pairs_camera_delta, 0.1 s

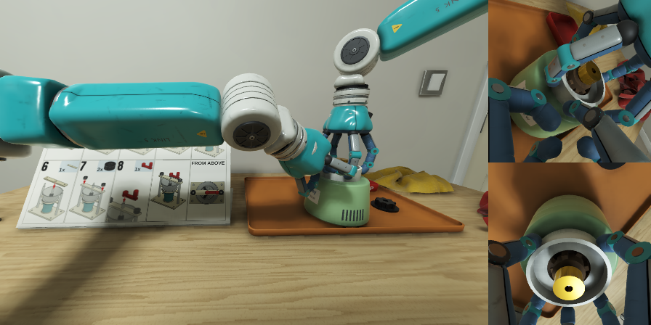R 208 11 353, 0 97 24, -19 23 -95, 72, tips 0 -44 123, 43 0 123, 0 41 123, -42 0 123. L 162 14 324, 73 34 60, 40 -92 4, 6, tips 0 0 123, 19 0 91, 0 -19 91, -19 0 91. Base. Camera 206, 0 -97 -24

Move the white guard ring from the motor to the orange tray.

R: position x=+0 y=+0 z=+1 grip=-17 thumb thumb_x=+0 thumb_y=+29 thumb_z=-9 index index_x=-47 index_y=+0 index_z=-22 middle middle_x=+0 middle_y=-45 middle_z=-22 ring ring_x=+46 ring_y=+0 ring_z=-22 | L: position x=+0 y=+4 z=+1 grip=-1 thumb thumb_x=+0 thumb_y=+0 thumb_z=+0 index index_x=+0 index_y=+0 index_z=+0 middle middle_x=+0 middle_y=+0 middle_z=+1 ring ring_x=+0 ring_y=+0 ring_z=+0 | base forward=+0 left=+0 turn_left=+0.0
